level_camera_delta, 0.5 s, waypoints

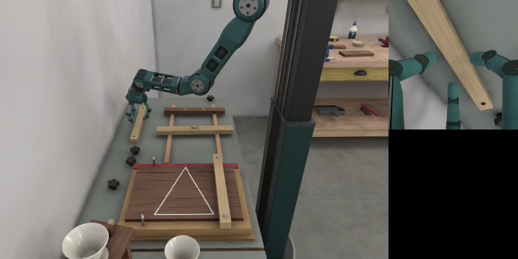R -283 684 1251, -10 99 3, 52 8 -85, 54, tips 0 -36 153, 30 18 152, -30 17 152. Base. Camera 739, 0 52 86, 100 1 0

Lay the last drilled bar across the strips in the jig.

R494530517496502489501t500499500i500500500m499500500 B500500500
